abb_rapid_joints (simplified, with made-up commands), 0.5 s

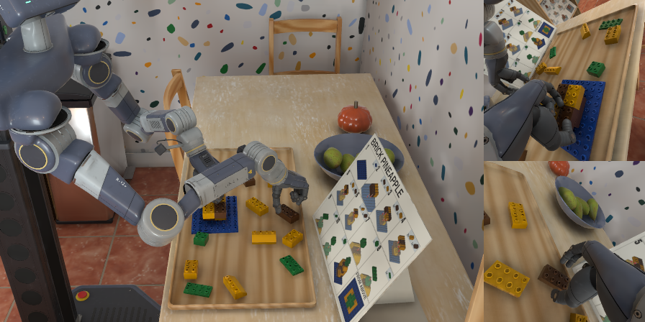R joints 14 60 -64 62 51 -58 -1, 629 -12 790, 0 0 -100, 78 63 0, 51, tips 15 13 125, 24 79 125, 6 80 125, -10 40 66, -22 39 60. L joints 43 32 -82 113 31 -75 9, 410 16 788, 0 -3 -100, -72 70 -2, 16, tips 17 -26 106, 17 -68 108, 6 -45 62, -10 -42 56, -22 -42 51. Torso joints 494. Base. Camera 512 -1270 1734, 0 84 -54, 100 -1 -2
T_ROB_R: MoveAbsJ [14.4,59.7,-63.5,61.6,51.4,-58.3,-1.0], v10, fine, tool0;
T_ROB_R: g_MoveTo 51.1;
T_ROB_R: Set_thumb [15.2,13.4,124.5];
T_ROB_R: Set_index [23.5,79.4,125.3];
T_ROB_R: Set_middle [6.3,79.6,125.5];
T_ROB_R: Set_ring [-10.0,39.9,66.1];
T_ROB_R: Set_little [-21.6,38.7,59.8];
T_ROB_L: MoveAbsJ [43.1,32.4,-81.7,112.6,30.5,-75.2,8.6], v10, fine, tool0;
T_ROB_L: g_MoveTo 16.1;
T_ROB_L: Set_thumb [17.3,-25.6,106.2];
T_ROB_L: Set_index [17.3,-68.0,107.5];
T_ROB_L: Set_middle [6.3,-45.2,62.4];
T_ROB_L: Set_ring [-9.9,-42.2,56.0];
T_ROB_L: Set_little [-21.8,-41.9,50.7];
Set_torso [493.9];
Set_base [0.0,0.0,0.0];

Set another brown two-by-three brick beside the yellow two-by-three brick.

T_ROB_R: MoveAbsJ [14.4,59.7,-63.5,61.8,51.4,-58.4,-1.0], v10, fine, tool0;
T_ROB_R: g_MoveTo 51.3;
T_ROB_R: Set_thumb [15.3,13.5,124.5];
T_ROB_R: Set_index [23.5,80.2,125.2];
T_ROB_R: Set_ring [-10.0,39.9,66.2];
T_ROB_R: Set_little [-20.6,38.8,59.8];
T_ROB_L: MoveAbsJ [38.6,30.0,-80.4,116.0,19.7,-82.3,22.0], v40, fine, tool0;
T_ROB_L: g_MoveTo 22.5;
T_ROB_L: Set_thumb [16.6,-21.1,106.2];
T_ROB_L: Set_index [16.4,-72.1,107.5];
T_ROB_L: Set_middle [6.3,-44.2,67.4];
T_ROB_L: Set_ring [-9.8,-39.2,59.0];
T_ROB_L: Set_little [-21.8,-39.9,54.7];
